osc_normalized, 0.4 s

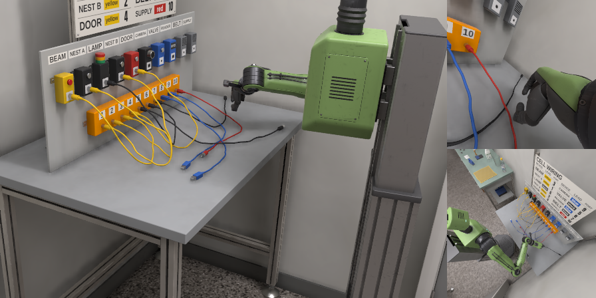R 418 -481 58, 24 -25 -94, 29 -90 31, 12, tips 17 28 106, 17 66 108, 6 44 74, -10 40 66. Base. Camera 42 1294 676, 20 -89 -40, -97 -24 6

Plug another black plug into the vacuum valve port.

[-0.123, 0.006, -0.010, -0.101, 0.122, 0.100, 0.76, 0.000, 0.000, 0.000, 0.000, 0.000, 0.000, 0.000, 0.000, 0.000, 0.000, 0.000, 0.000, 0.000, 0.000, 0.000]
